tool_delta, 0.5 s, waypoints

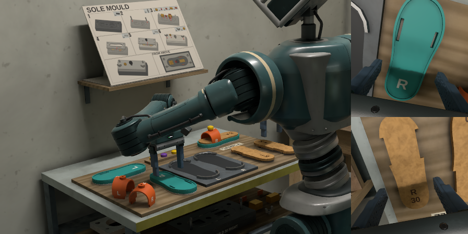R 331 583 2010, 0 100 -1, -77 -1 -64, 76. L -49 594 1681, 3 100 -2, -77 1 -63, 88. Base. Camera 661, -1 25 97, 100 4 0

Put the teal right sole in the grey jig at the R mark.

L498508504495498504500
